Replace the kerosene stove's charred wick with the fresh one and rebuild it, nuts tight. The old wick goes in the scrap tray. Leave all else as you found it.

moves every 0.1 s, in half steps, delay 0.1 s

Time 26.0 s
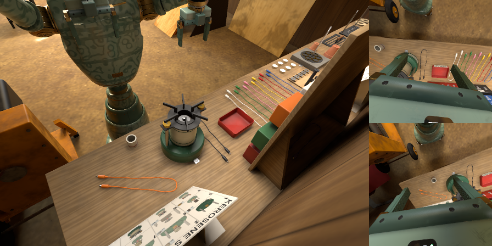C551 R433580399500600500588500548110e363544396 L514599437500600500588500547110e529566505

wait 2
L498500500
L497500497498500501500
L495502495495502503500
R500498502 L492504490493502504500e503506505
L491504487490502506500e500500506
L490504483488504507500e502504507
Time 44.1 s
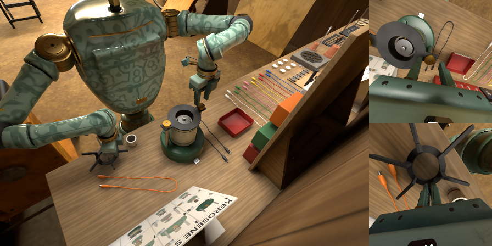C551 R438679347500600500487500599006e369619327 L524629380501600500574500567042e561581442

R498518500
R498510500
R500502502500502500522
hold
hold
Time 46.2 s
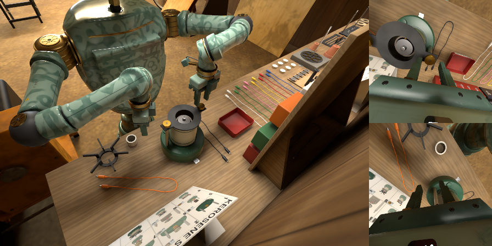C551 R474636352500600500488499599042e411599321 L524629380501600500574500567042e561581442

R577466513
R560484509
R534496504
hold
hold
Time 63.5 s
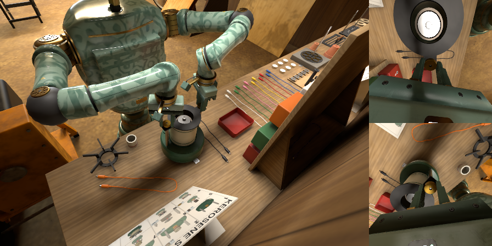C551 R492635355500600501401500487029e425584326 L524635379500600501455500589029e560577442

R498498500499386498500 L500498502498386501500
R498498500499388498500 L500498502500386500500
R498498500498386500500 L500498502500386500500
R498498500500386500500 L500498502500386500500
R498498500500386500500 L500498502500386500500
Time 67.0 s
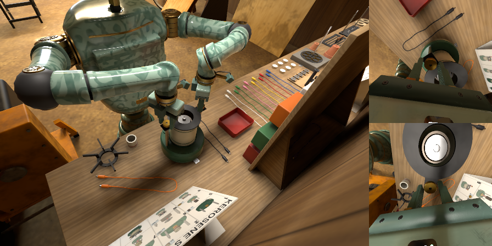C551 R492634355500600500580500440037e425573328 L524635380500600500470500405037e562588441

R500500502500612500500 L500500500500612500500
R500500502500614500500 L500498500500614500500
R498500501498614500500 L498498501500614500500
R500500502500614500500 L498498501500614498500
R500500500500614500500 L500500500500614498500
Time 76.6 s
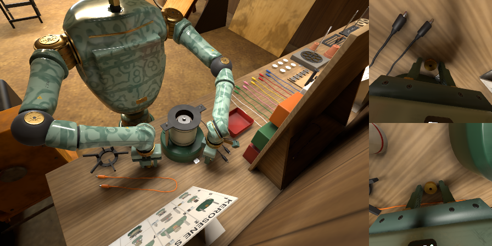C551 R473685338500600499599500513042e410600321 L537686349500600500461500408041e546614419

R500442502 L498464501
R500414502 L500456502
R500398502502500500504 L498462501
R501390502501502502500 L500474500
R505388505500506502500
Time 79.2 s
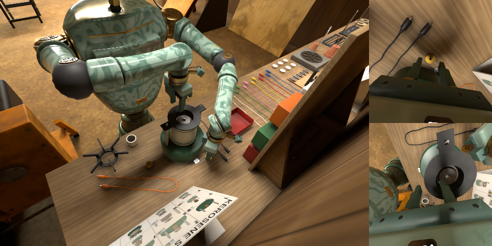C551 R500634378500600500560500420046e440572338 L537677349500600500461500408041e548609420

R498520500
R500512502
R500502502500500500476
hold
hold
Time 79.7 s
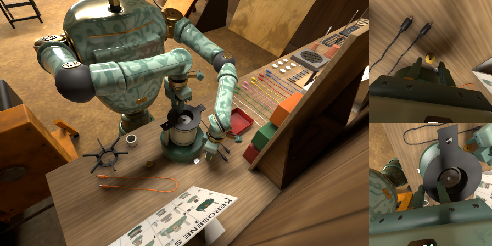C551 R500637378500600500560500420031e440575337 L537677349500600500461500408041e548609420

hold
R500496500
R500480500
R500458500
R498434500
R493424494498504500500 L498496501
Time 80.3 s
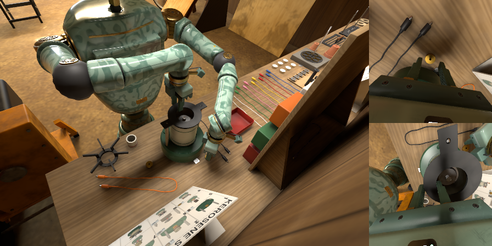C551 R500632377499600500560501420031e440573338 L538677349500600500461500408041e548609420

R475442469498518500500 L495480505500498500500
R454472439498534500500 L492460508500496500482
R441502421500544500500e428516449 L489446510500496500500
R436516418500548500500e424524450 L485436511500494500500
R438528418498548500500 L483430516500492500500
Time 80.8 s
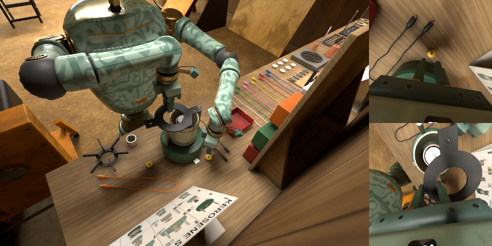C551 R491624364500600501538501407031e428568332 L536669351500600500463500407023e550605421

R438532420498546500500 L482424520500492500500
R441540425498544501500 L480424522502492500500
R442548426498542501500 L478424521502490500500
R446556429498540500500 L476426521502490500500
R447564431500538500500 L478426523500490500500
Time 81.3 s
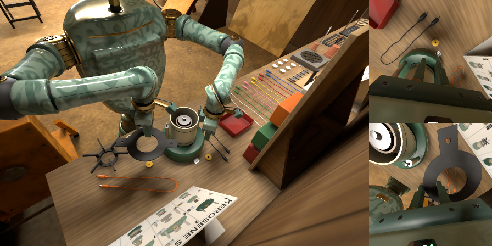C551 R475634344500600500498500400031e408575322 L531649356500600500471500404023e553595425

R448566435500538502500 L475430527500488500500
R450564436498538501500 L469434531502486500500
R451564434496538501500 L464442536502484500500
R450564436498538501500 L459454541501480502500
R450564436498538500500 L451470547501478502500
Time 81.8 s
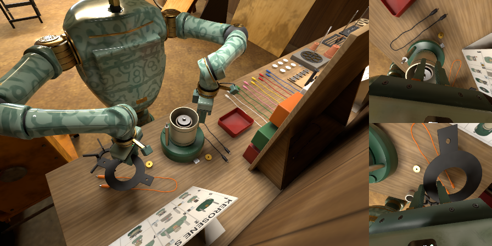C551 R462653326500600501463501407031e392587319 L523632363500600500483500401023e555585428

R449564433498538500500 L447486553500476500500
R449564433498538501500 L445504554500474500500e508524508
R450564436498536501500 L447518553502476500500
R450564436498536501500 L456524545501480502500
R452560438498536501500 L467520533501484502500
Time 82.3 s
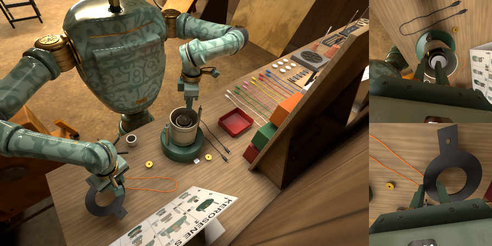C551 R449671308500600501434501425031e380596320 L510632376501600499505499400023e557588431

R461552449498530501500 L476514523502488500500
R474540465498520501500 L483508516
R486520482498510500500 L494504509500498500500
hold
hold
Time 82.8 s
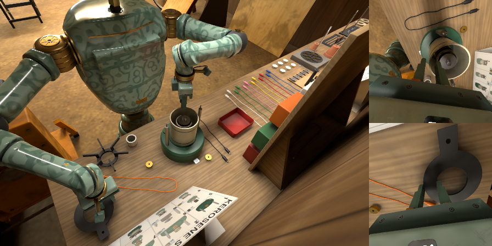C551 R441682298501600501420501440031e376603321 L506635381501600500512500401023e557591431

hold
R500496502500500502500
hold
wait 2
R500496500498500501500
R501496502 L498498501
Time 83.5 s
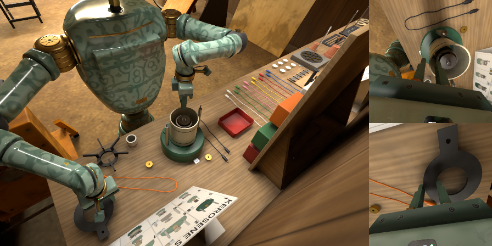C551 R441682299500600501420501440031e376603321 L506635381500600500512500401023e557591431

hold
hold
hold
R500510500 L500516502
R500520500 L500532502
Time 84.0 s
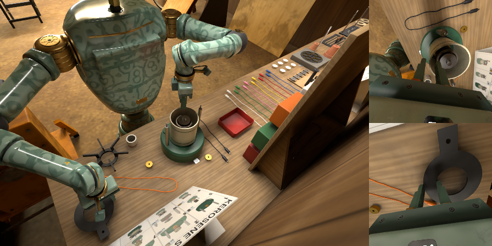C551 R441682299500600500420500440031e376603321 L506635381500600500512500401023e557591431

R500518502 L500540502
R500506502 L500534502
R500500502 L499520504
R500500502 L500506502
hold
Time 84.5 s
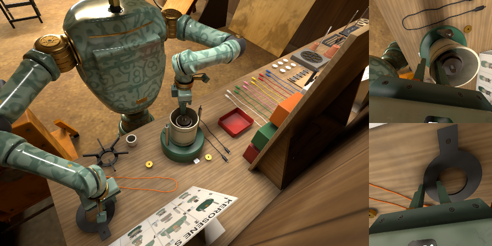C551 R441685299500600500420500440031e377604321 L506643381500600500512500401023e557596431

R498500500 L500500502
hold
hold
hold
R500500502500500500515 L500498500500500500476
hold
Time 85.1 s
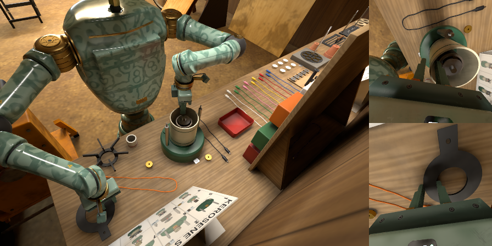C551 R441686299500600500420500440031e377605321 L506643381500600500512500401023e557596431

hold
hold
R500486500 L500490502
R500462500 L500472502
R508436508 L500450502
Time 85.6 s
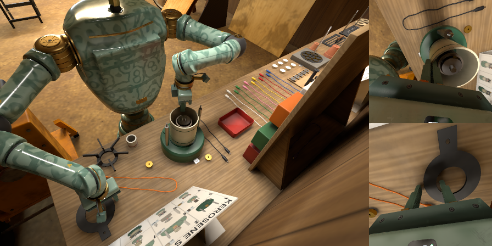C551 R441684299500600500420500440046e377604321 L506641381500600500512500401003e557596431

R519420523 L498432501
R536418538500500500484 L500416500
R549428552 L500402500
R557436560 L500394500
R559438562e545470493 L498392501
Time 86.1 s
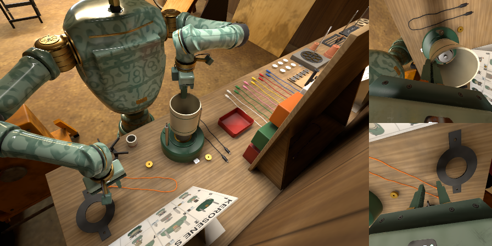C551 R450665307500600500420500440030e378597320 L506621381500600500512500401003e556584431

R559436562502500500500e551466494 L500390500
R559436562 L505392497
R559438562 L519424480
R559440560 L544482455
R559440560 L563528438
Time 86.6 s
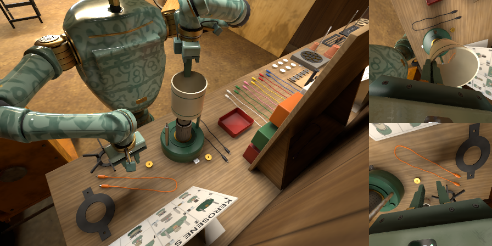C551 R465648324500600500420500440030e391588319 L509597378500600500512500401003e551565432

R560438558 L568552435
R559440562 L563562438498498500500
R558440564 L558570442
R561448567 L553576447
R565460568 L550582451
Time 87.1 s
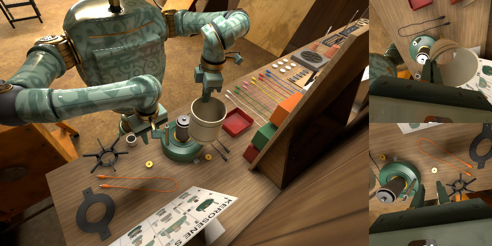C551 R481633340500600500420500440030e409580321 L525612362500600501513501401003e551572428

R570474573 L549586453
R572488576 L547588454
R570500575 L544586455
R568512573 L545588454
R559522562 L547588454
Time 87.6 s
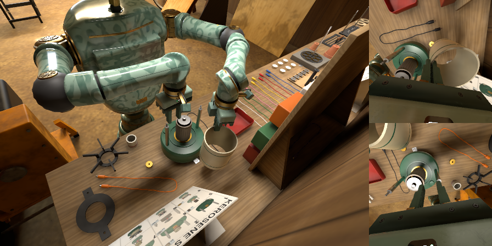C551 R500629359499600500420499440030e431576330 L538635349499600501513501401003e550584421

R544528548 L545588454
R526524527 L539576458
R510512511 L529560466
L518538480
L506516491
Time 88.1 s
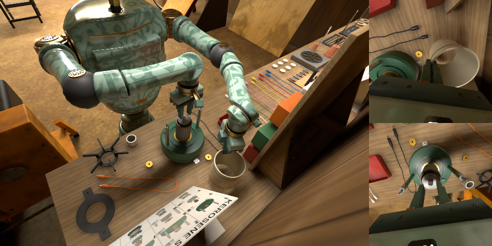C551 R508634367499600500420500440030e442580337 L547653339499600501513501401003e541595411

L502504499
hold
hold
hold
hold
R500514502 L498508501
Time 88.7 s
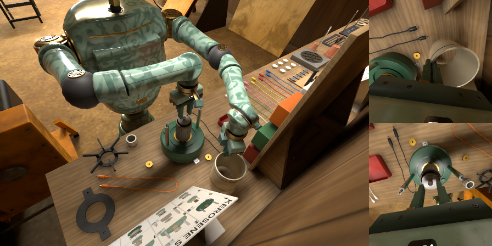C551 R508634367500600500420500440030e442580337 L548656338500600500513500401003e540597410

R500526502 L498516501
R500532502 L500520500
R498528501 L500518500
R498516501
R500504502500500500478 L498502500500500500521
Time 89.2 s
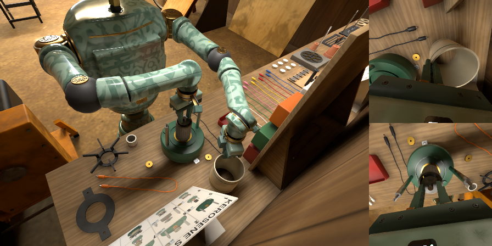C551 R508640367500600500420500440030e442584337 L548660338500600500513500401003e539599410

hold
hold
hold
R498496500 L500494502
R498476500 L500474502
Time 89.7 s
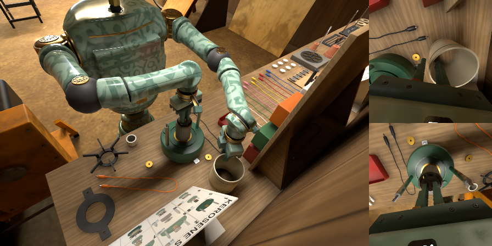C551 R508641368499600500420500440013e442584337 L548660338500600500513500401024e539599409

R498450500 L498448501498502500500
R495422495500502500500 L490426508498506500500
R486410482500504500500 L480414515500514500500
R466434454500510500500 L457426530502532500500e528462530
R449472425500518500500 L434446547502548500540
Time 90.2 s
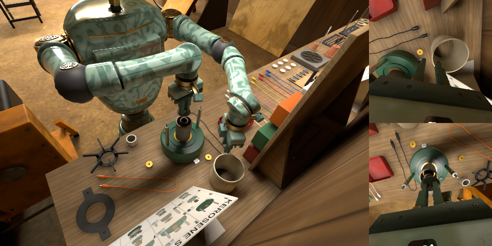C551 R507626366500600500420500441013e440575337 L546646339500600499508499400024e542591412

R441498409500520500500 L422460555500556500540
R437510406500520500500 L419466558502558500540
R441530415500520502500 L417468559502558500528
R446550420500518502500 L417468558502558500500
R450566428500516502500 L419466558502558500500
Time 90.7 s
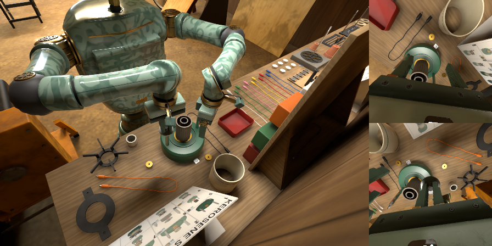C551 R491627342500600501410501457013e421575326 L525634354501600499456499410082e550584422

R452576430498516500500 L420472556502558500500
R455578435498514500500 L430504550501552502500
R456580435500514500500 L442538541501542502500
R456580435500514502500 L467554525502524500500
R456580435498514501500 L487550509502510500500
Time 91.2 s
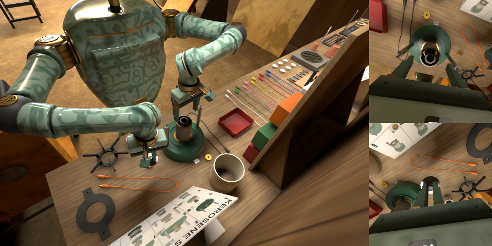C551 R479648323500600501405500470013e407587320 L508635367500600499421500438082e552582425

R456578435498514500500 L498530501
R456578437500514500500
R456576437500514500500
R456576437498514500500
R464562448498512500500
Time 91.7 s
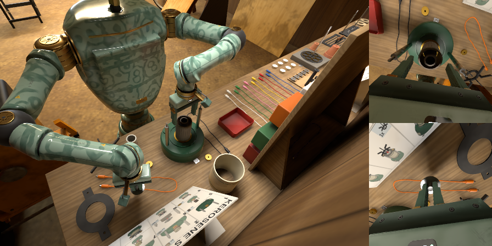C551 R467669306500600501402500482013e398598319 L507640367500600500420500440082e553586424

R474546463498508500500
R485524480498506500500
L500500502
R500498500500500500500
hold
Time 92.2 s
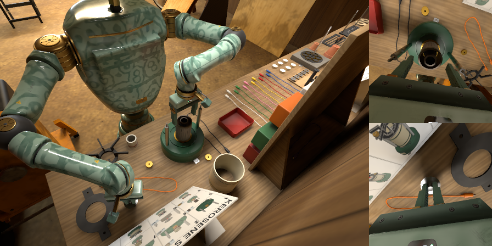C551 R462677299500600500401500488013e395604319 L507640367500600500420500440082e553586424

hold
R500508502 L500518502
R500516502 L500536502
R500520502 L502542500
R500518500 L502538500
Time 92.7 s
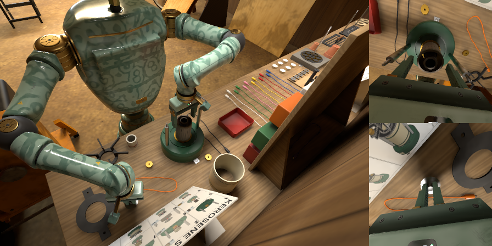C551 R463680299500600500401500488013e396605319 L507645367500600500420500440082e553589424

R500512502 L500524500
R500502502
hold
hold
R500502500500500500518 L500498502500500500476
hold
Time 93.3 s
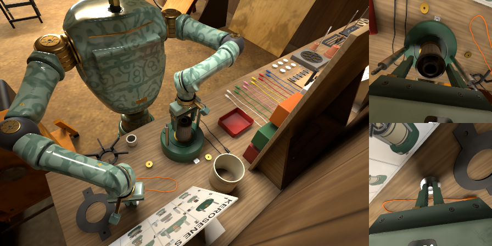C551 R463682299500600500401500488013e396606320 L508650367500600500420500440082e553592424

hold
hold
R500484502 L500488500
R500460502 L500470500
R502434507 L500450502500500500490
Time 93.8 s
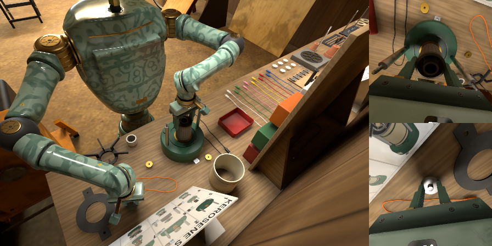C551 R463681299500600500401500488031e396606319 L508649367500600500420500440065e553592424

R512418519500496500500 L497436503
R526418537500490500520 L498420501e496460501
R539428557500486500500 L500404502
R544440569500486500500 L500396500
R547442574502486500500 L500390502
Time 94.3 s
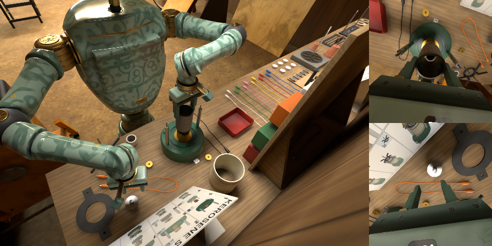C551 R468662306500600500402500482051e397596319 L508631367500600500420500440065e552581425

R549442576502484500500 L507400514
R549442574500482500500 L523418533
R547444574500484500500 L542448554
R549444576502484500500 L556474574
R549442574502484500500 L563496584
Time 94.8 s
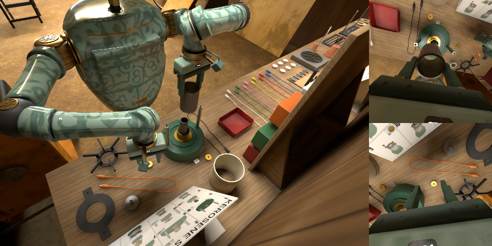C551 R480647326500600500405500468051e408588320 L512608373500600500420500440065e553567432

R549442574500484500500 L565510586
R547444574500484500500 L560530579
R547444574500484500500 L553556569
R549454576500484500500 L544578556
R554468582500482498500 L536590546
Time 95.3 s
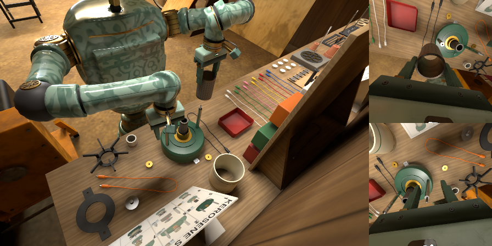C551 R492634343500600500410500456051e423579326 L527611392500600499420499440065e563572456

R554494580502482499500 L530592538
R549524574502484500500 L528594538
R538544561500486500500 L528596538
R525548541 L528594538
R513536522500496498500 L528594536
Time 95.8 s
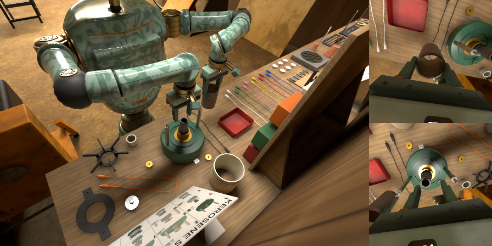C551 R505632363499600500418499442051e440579336 L536635404500600500420500440065e567587471

R504516507 L528594536
R500504502 L525584533
L518564527
L512542519
R498498500
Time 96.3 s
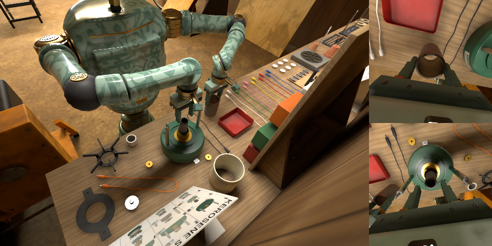C551 R508638368500600500420500440051e442582337 L544660413499600500420500440065e567597482

L500502502
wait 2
L500498500
R500502500 L500500500
R498518500 L500508500
R498534501 L498516500
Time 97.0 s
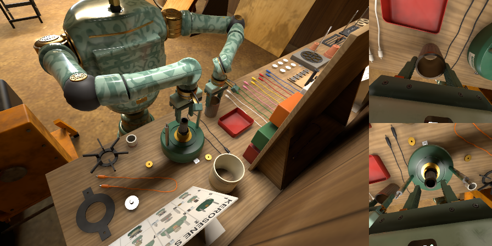C551 R508638368500600500420500440051e442582337 L545664414500600500420500440065e567598483

R498542501e503534497 L498520500
R500538502 L500520500
R500524502
hold
L498500501
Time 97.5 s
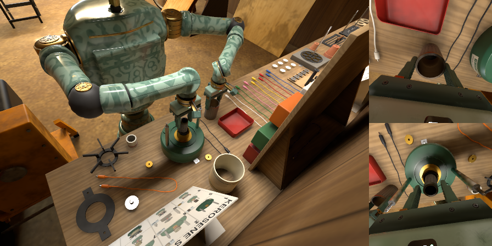C551 R508647368500600500420500440051e443589336 L545668414500600500420500440065e567599482

R498498500
R498498500500500500475 L498500501500500500517
hold
hold
L500500500
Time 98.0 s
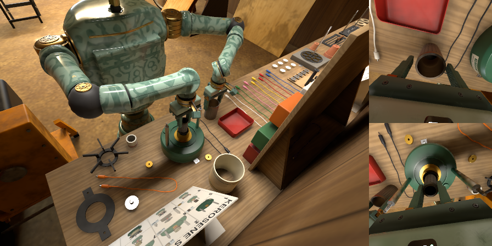C551 R508647368500600500420500440033e442589336 L545668415500600500420500440082e567599482

R500490500 L500486500
R500472500 L500462500
R500452500500500500490 L497434497
R498436501 L493414494
R492422498 L484406482
R482412489 L470414464
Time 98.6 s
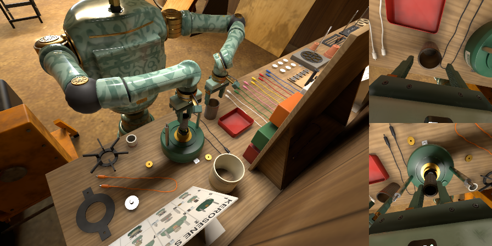C551 R508640368500600500420500440033e442583337 L544658414500600500420500440082e567595483

R468408480 L459422450502500500488
R456410470 L455426443e501458422
R445422465 L451430440
R432440458 L449434440
R421470453 L448444435
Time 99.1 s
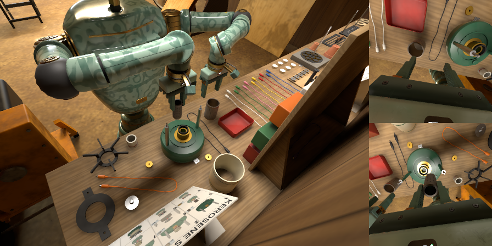C551 R499616362501600500420500440032e432569334 L534635401500600500420500440070e567585466

R416500448 L444456426
R423534452 L439472423
R436562459 L438486420498500500500
R448582468 L439506423
R453588474 L442526426
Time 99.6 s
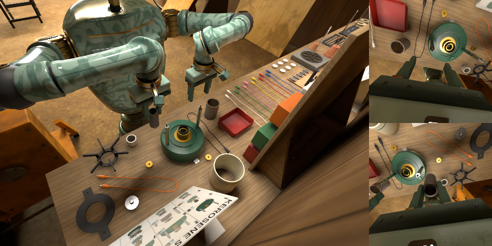C551 R480619350500600500420500440032e412571324 L519625382500600501420500440070e560578441

R457590475e454560478 L452548438e480512456
R457590475 L466574454e477546451
R457590475 L480592474
R459588475 L492600490
R459588475 L500590500
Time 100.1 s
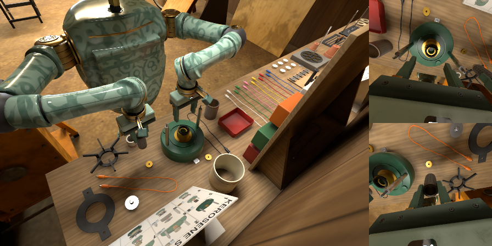C551 R468643342500600500420500440032e399586319 L508640367500600501420501440070e553587424

R456588477 L501572502
R460580478 L500546502
R469562484 L500520500
R482538489
R493514496
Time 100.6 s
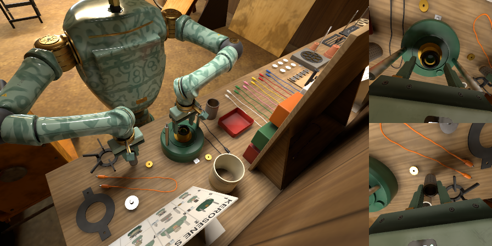C551 R458665336500600501420500440032e388597319 L507656367500600500420500440070e553597424

hold
R500498502
hold
hold
R500508502 L500516502
R500518502 L501532502
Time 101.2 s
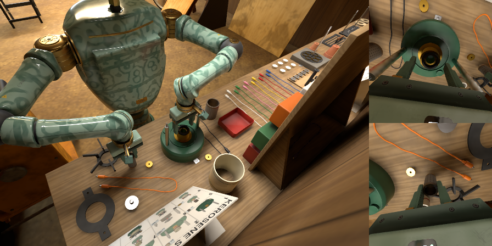C551 R457666336500600500420500440032e387598319 L508656367500600500420500440070e553597424

R500522500 L502540500
R500520500 L502536500
L500522502
hold
hold
